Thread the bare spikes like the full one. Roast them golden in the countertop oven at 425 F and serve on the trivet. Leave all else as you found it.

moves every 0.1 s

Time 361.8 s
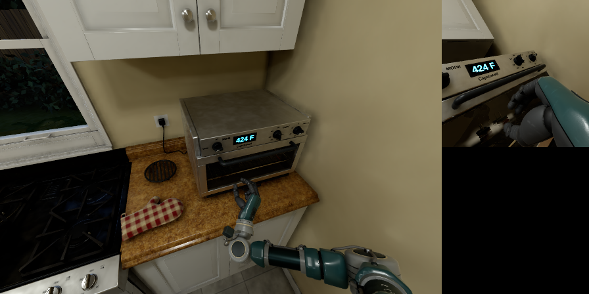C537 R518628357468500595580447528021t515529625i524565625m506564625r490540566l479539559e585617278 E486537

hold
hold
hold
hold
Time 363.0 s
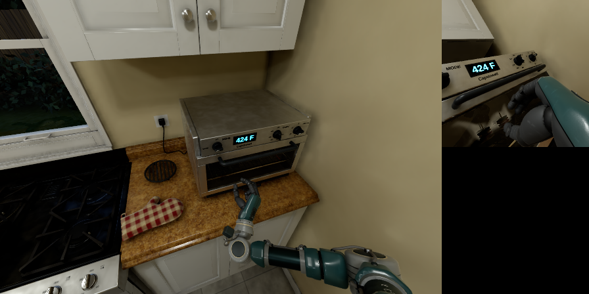C537 R518628357468500595580447528021t515529625i524565625m506564625r490540566l479539559e585617278 E486537

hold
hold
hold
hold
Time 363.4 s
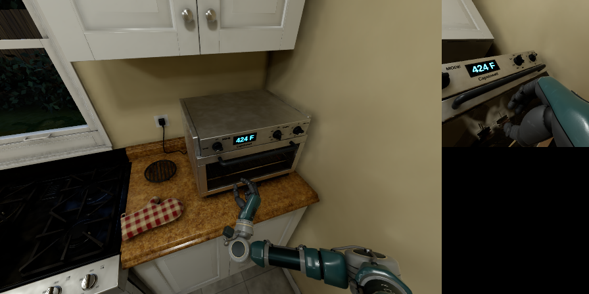C537 R518628357468500595580447528021t515529625i524565625m506564625r490540566l479539559e585617278 E486537

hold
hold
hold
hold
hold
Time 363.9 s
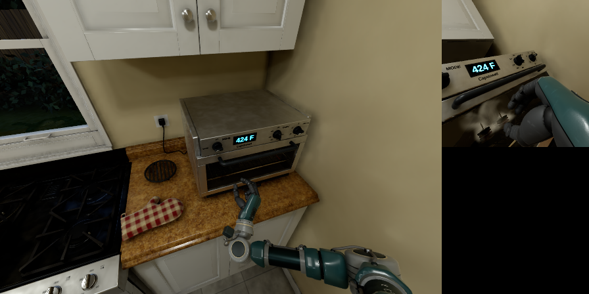C537 R518628357468500595580447528021t515529625i524565625m506564625r490540566l479539559e585617278 E486537

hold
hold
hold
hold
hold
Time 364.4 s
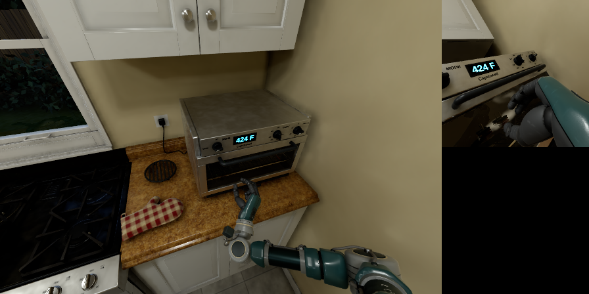C537 R518628357468500595580447528021t515529625i524565625m506564625r490540566l479539559e585617278 E486537

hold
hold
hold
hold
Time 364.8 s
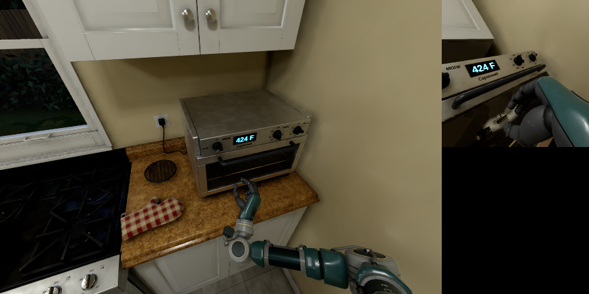C537 R518628357468500595580447528021t515529625i524565625m506564625r490540566l479539559e585617278 E486537

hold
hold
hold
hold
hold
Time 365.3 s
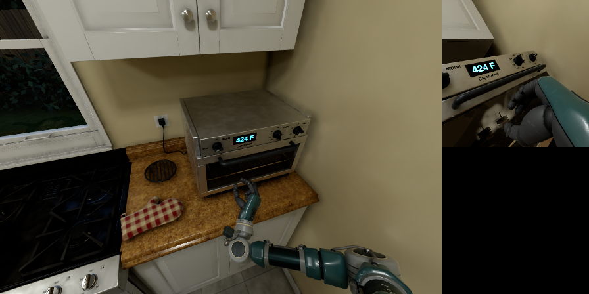C537 R518628357468500595580447528021t515529625i524565625m506564625r490540566l479539559e585617278 E486537

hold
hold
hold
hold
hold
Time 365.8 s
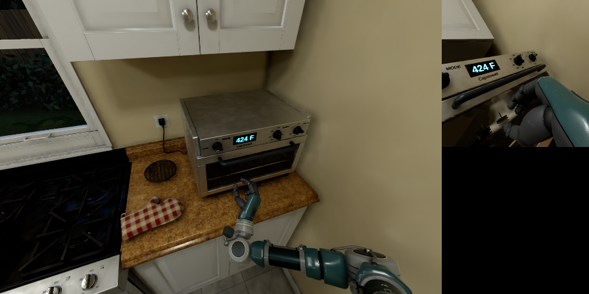C537 R518628357468500595580447528021t515529625i524565625m506564625r490540566l479539559e585617278 E486537

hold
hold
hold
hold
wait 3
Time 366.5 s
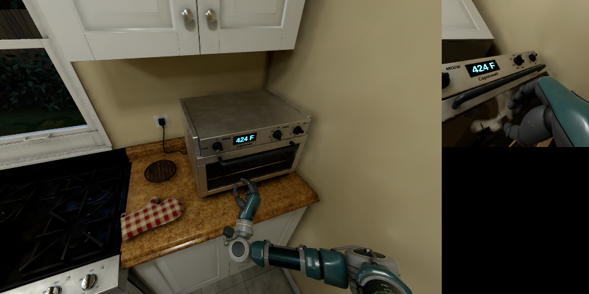C537 R518628357468500595580447528021t515529625i524565625m506564625r490540566l479539559e585617278 E486537

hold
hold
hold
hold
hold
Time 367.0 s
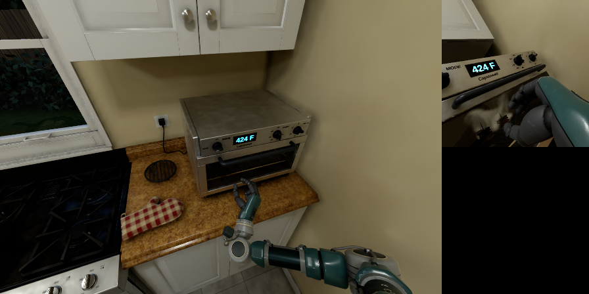C537 R518628357468500595580447528021t515529625i524565625m506564625r490540566l479539559e585617278 E486537

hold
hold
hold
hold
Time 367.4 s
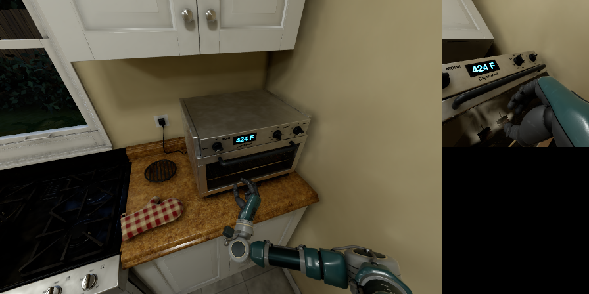C537 R518628357468500595580447528021t515529625i524565625m506564625r490540566l479539559e585617278 E486537

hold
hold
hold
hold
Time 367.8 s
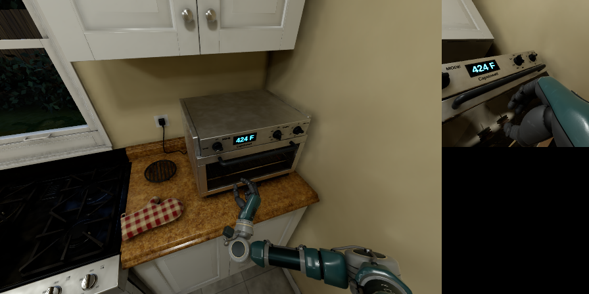C537 R518628357468500595580447528021t515529625i524565625m506564625r490540566l479539559e585617278 E486537

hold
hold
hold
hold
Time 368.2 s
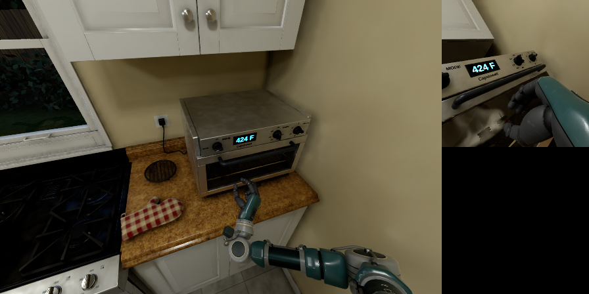C537 R518628357468500595580447528021t515529625i524565625m506564625r490540566l479539559e585617278 E486537

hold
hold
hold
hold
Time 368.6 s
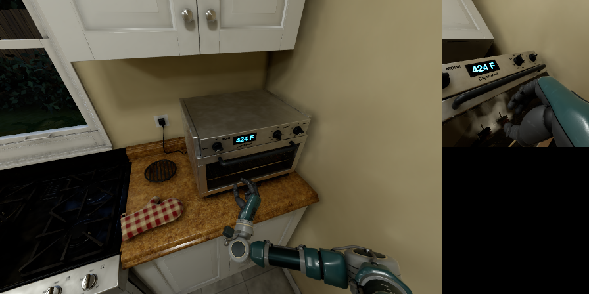C537 R518628357468500595580447528021t515529625i524565625m506564625r490540566l479539559e585617278 E486537

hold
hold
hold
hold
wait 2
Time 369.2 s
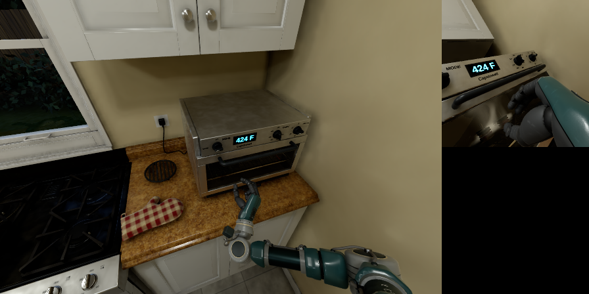C537 R518628357468500595580447528021t515529625i524565625m506564625r490540566l479539559e585617278 E486537

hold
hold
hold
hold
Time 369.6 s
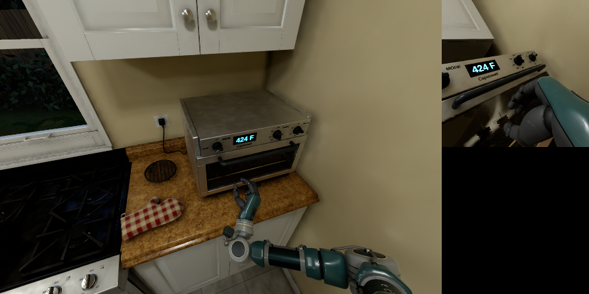C537 R518628357468500595580447528021t515529625i524565625m506564625r490540566l479539559e585617278 E486537

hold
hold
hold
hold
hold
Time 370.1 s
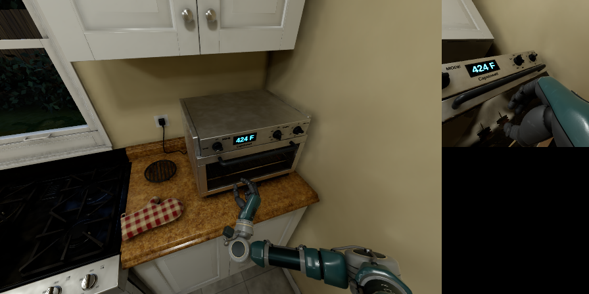C537 R518628357468500595580447528021t515529625i524565625m506564625r490540566l479539559e585617278 E486537

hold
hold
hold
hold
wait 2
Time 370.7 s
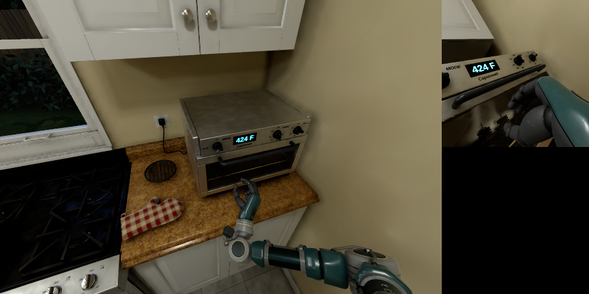C537 R518628357468500595580447528021t515529625i524565625m506564625r490540566l479539559e585617278 E486537

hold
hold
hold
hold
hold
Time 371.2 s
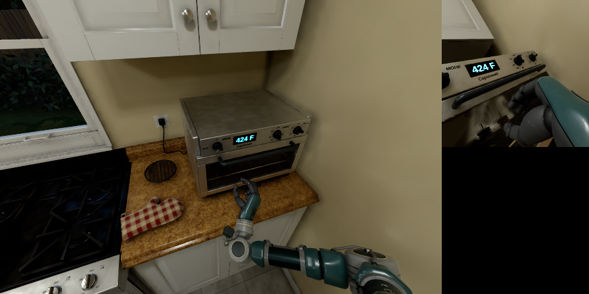C537 R518628357468500595580447528021t515529625i524565625m506564625r490540566l479539559e585617278 E486537

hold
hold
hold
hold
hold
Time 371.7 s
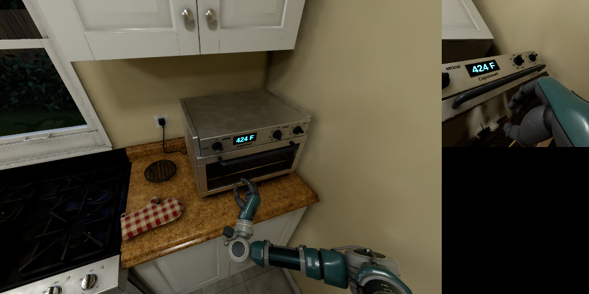C537 R518628357468500595580447528021t515529625i524565625m506564625r490540566l479539559e585617278 E486537

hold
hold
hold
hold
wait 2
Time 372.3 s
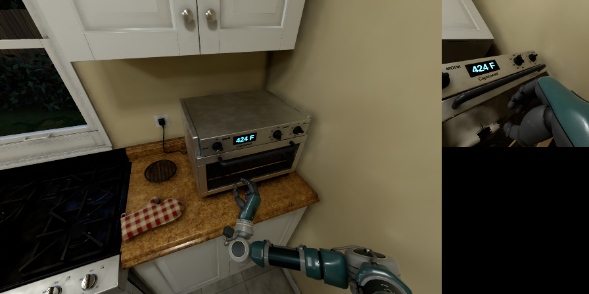C537 R518628357468500595580447528021t515529625i524565625m506564625r490540566l479539559e585617278 E486537

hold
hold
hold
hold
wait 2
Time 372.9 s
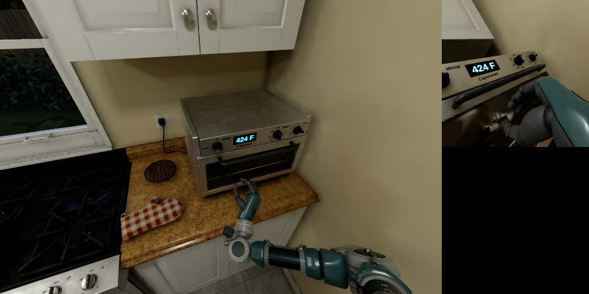C537 R518628357468500595580447528021t515529625i524565625m506564625r490540566l479539559e585617278 E486537

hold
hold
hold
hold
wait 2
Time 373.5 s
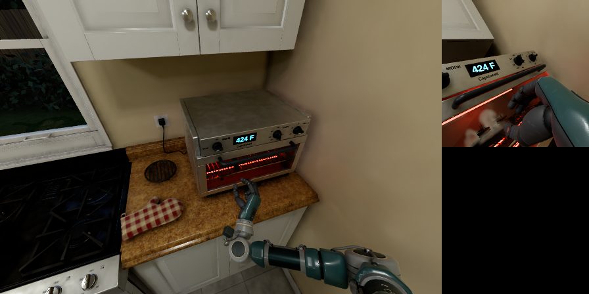C537 R518628357468500595580447528021t515529625i524565625m506564625r490540566l479539559e585617278 E486537

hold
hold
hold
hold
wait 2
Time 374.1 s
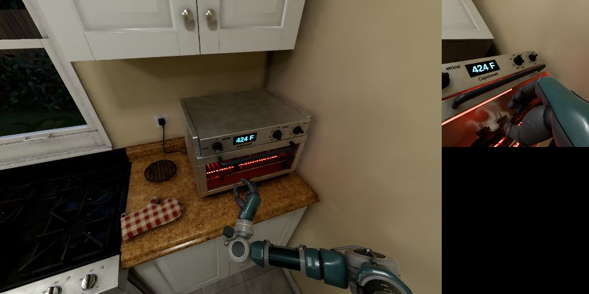C537 R518628357468500595580447528021t515529625i524565625m506564625r490540566l479539559e585617278 E486537

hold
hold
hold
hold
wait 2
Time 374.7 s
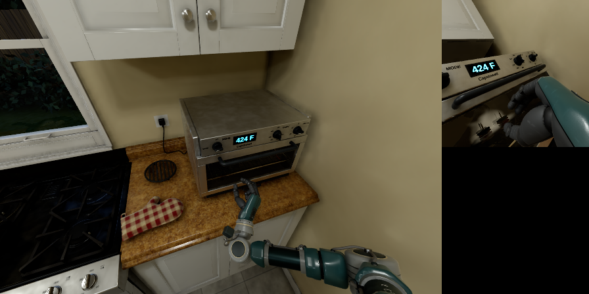C537 R518628357468500595580447528021t515529625i524565625m506564625r490540566l479539559e585617278 E486537

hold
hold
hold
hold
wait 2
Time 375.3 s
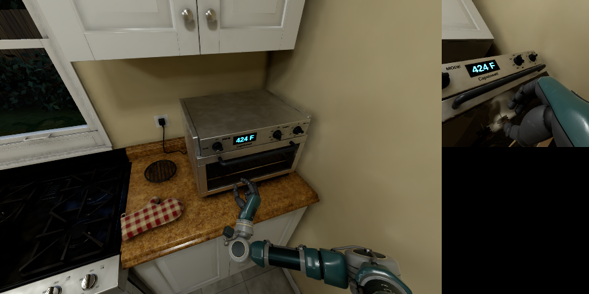C537 R518628357468500595580447528021t515529625i524565625m506564625r490540566l479539559e585617278 E486537

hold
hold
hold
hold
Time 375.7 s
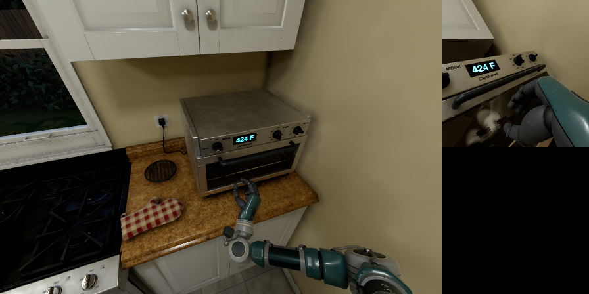C537 R518628357468500595580447528021t515529625i524565625m506564625r490540566l479539559e585617278 E486537

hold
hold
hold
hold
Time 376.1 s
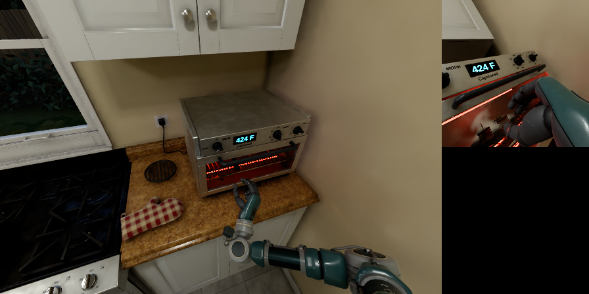C537 R518628357468500595580447528021t515529625i524565625m506564625r490540566l479539559e585617278 E486537

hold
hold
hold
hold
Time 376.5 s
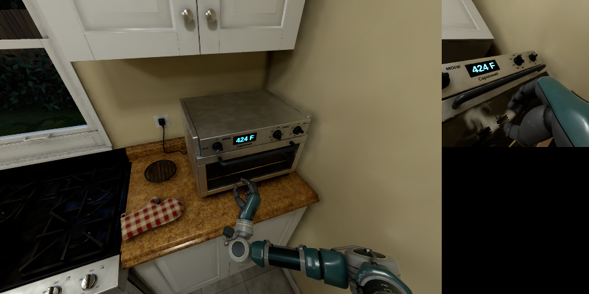C537 R518628357468500595580447528021t515529625i524565625m506564625r490540566l479539559e585617278 E486537

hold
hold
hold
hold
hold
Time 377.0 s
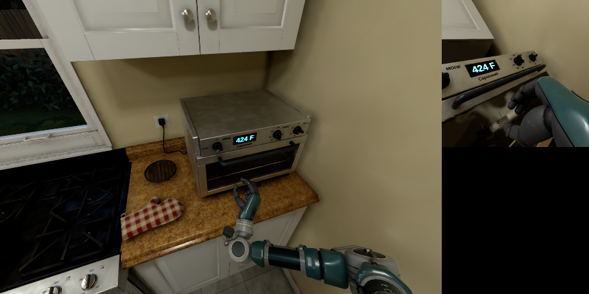C537 R518628357468500595580447528021t515529625i524565625m506564625r490540566l479539559e585617278 E486537

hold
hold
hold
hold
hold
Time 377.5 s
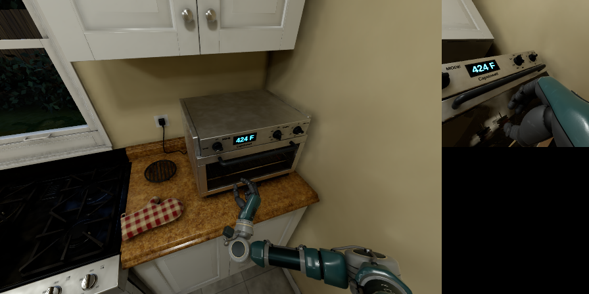C537 R518628357468500595580447528021t515529625i524565625m506564625r490540566l479539559e585617278 E486537

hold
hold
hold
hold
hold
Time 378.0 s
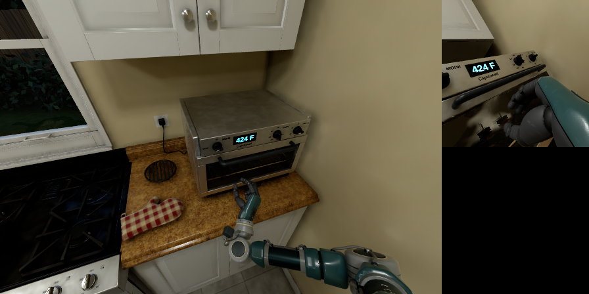C537 R518628357468500595580447528021t515529625i524565625m506564625r490540566l479539559e585617278 E486537

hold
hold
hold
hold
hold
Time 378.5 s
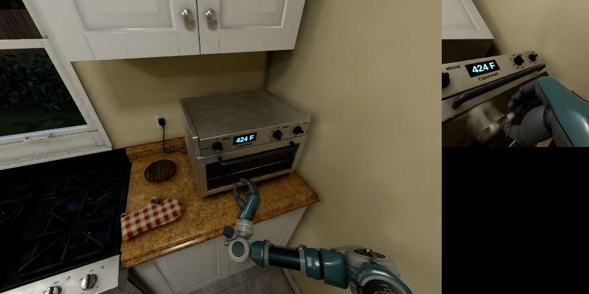C537 R518628357468500595580447528021t515529625i524565625m506564625r490540566l479539559e585617278 E486537

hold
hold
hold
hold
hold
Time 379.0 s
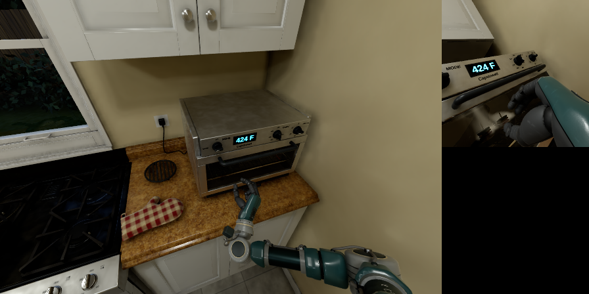C537 R518628357468500595580447528021t515529625i524565625m506564625r490540566l479539559e585617278 E486537

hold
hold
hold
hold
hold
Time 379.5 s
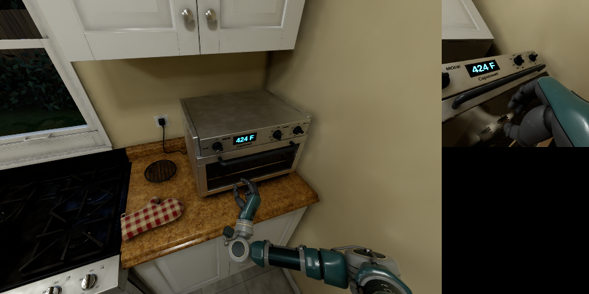C537 R518628357468500595580447528021t515529625i524565625m506564625r490540566l479539559e585617278 E486537

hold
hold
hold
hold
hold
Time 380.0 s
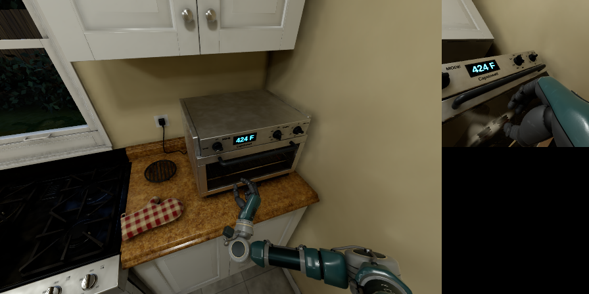C537 R518628357468500595580447528021t515529625i524565625m506564625r490540566l479539559e585617278 E486537

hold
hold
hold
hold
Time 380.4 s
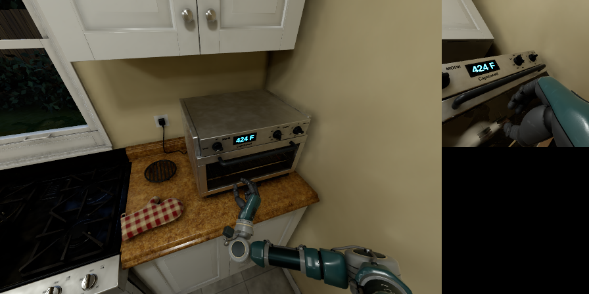C537 R518628357468500595580447528021t515529625i524565625m506564625r490540566l479539559e585617278 E486537

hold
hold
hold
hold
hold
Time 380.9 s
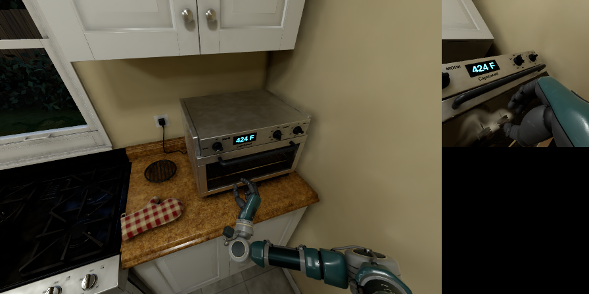C537 R518628357468500595580447528021t515529625i524565625m506564625r490540566l479539559e585617278 E486537

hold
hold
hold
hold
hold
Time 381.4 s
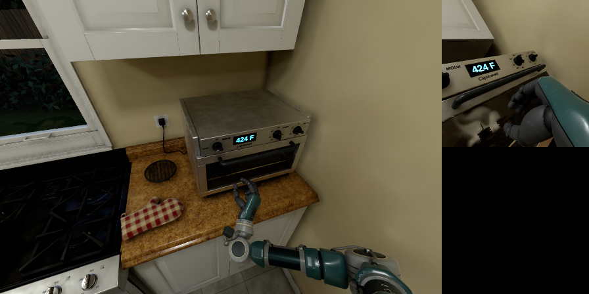C537 R518628357468500595580447528021t515529625i524565625m506564625r490540566l479539559e585617278 E486537

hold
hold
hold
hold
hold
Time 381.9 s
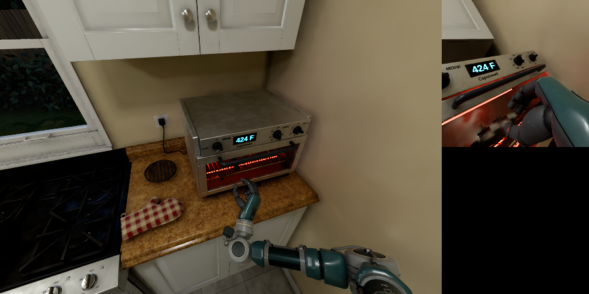C537 R518628357468500595580447528021t515529625i524565625m506564625r490540566l479539559e585617278 E486537

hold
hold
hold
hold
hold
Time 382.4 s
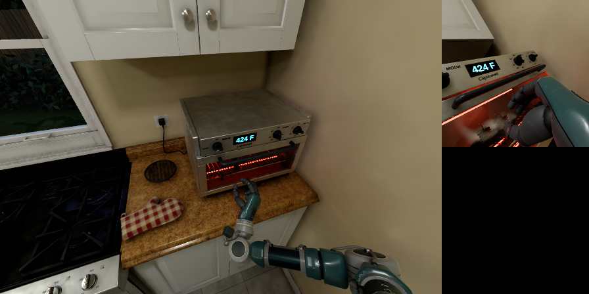C537 R518628357468500595580447528021t515529625i524565625m506564625r490540566l479539559e585617278 E486537

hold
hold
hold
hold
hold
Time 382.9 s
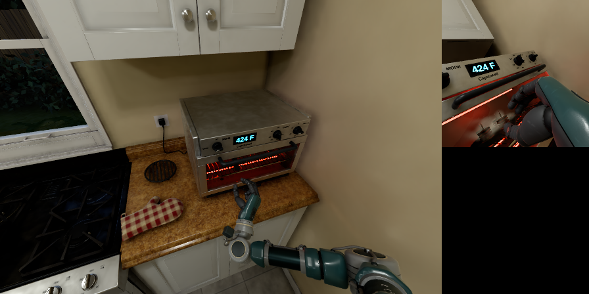C537 R518628357468500595580447528021t515529625i524565625m506564625r490540566l479539559e585617278 E486537

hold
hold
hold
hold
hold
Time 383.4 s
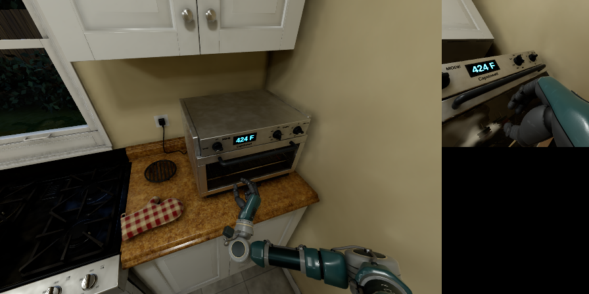C537 R518628357468500595580447528021t515529625i524565625m506564625r490540566l479539559e585617278 E486537

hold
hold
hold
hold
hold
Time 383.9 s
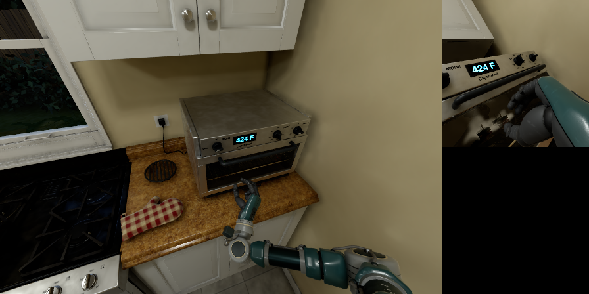C537 R518628357468500595580447528021t515529625i524565625m506564625r490540566l479539559e585617278 E486537

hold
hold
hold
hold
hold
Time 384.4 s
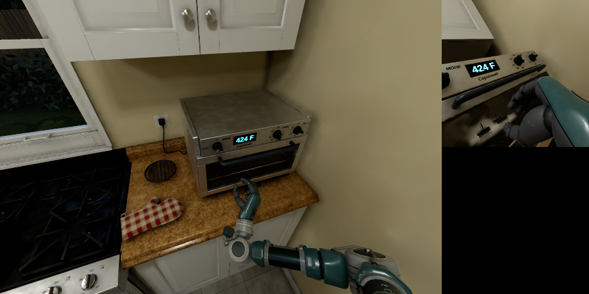C537 R518628357468500595580447528021t515529625i524565625m506564625r490540566l479539559e585617278 E486537

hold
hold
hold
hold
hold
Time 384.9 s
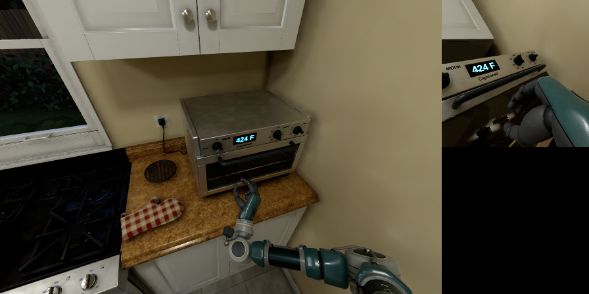C537 R518628357468500595580447528021t515529625i524565625m506564625r490540566l479539559e585617278 E486537

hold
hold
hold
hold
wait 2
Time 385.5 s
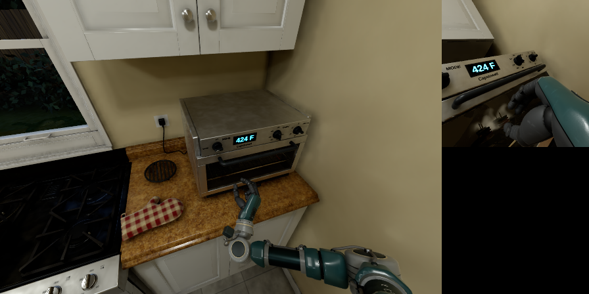C537 R518628357468500595580447528021t515529625i524565625m506564625r490540566l479539559e585617278 E486537

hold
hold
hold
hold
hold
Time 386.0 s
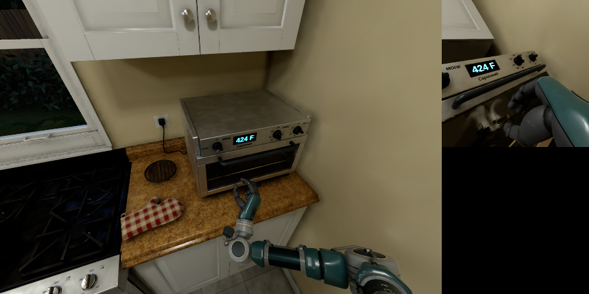C537 R518628357468500595580447528021t515529625i524565625m506564625r490540566l479539559e585617278 E486537

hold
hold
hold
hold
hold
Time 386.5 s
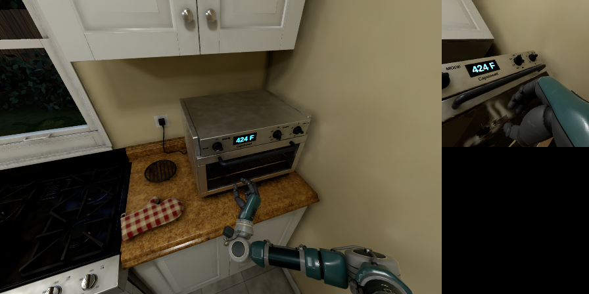C537 R518628357468500595580447528021t515529625i524565625m506564625r490540566l479539559e585617278 E486537

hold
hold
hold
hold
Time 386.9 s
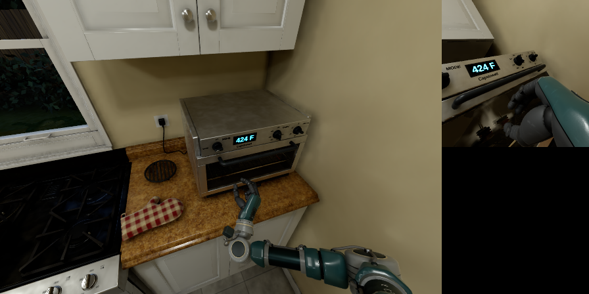C537 R518628357468500595580447528021t515529625i524565625m506564625r490540566l479539559e585617278 E486537

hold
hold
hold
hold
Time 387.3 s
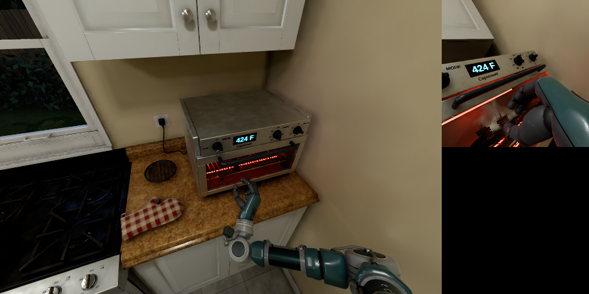C537 R518628357468500595580447528021t515529625i524565625m506564625r490540566l479539559e585617278 E486537

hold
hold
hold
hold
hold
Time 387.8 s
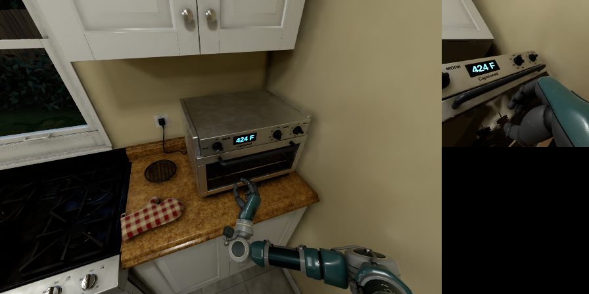C537 R518628357468500595580447528021t515529625i524565625m506564625r490540566l479539559e585617278 E486537

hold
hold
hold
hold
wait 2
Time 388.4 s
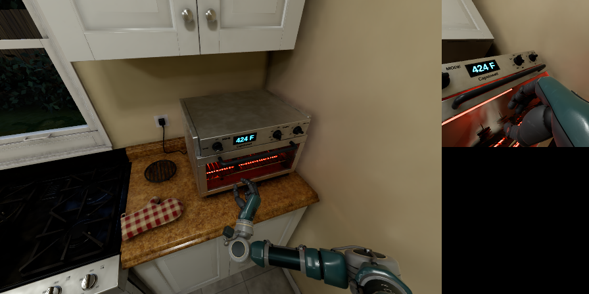C537 R518628357468500595580447528021t515529625i524565625m506564625r490540566l479539559e585617278 E486537

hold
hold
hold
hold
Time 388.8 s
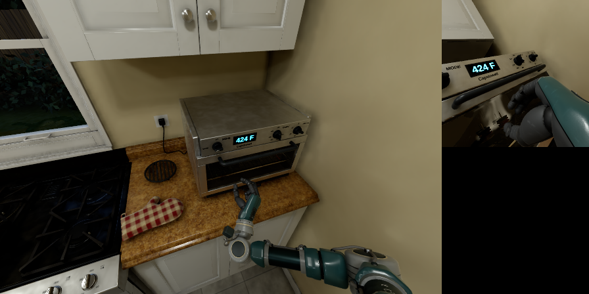C537 R518628357468500595580447528021t515529625i524565625m506564625r490540566l479539559e585617278 E486537

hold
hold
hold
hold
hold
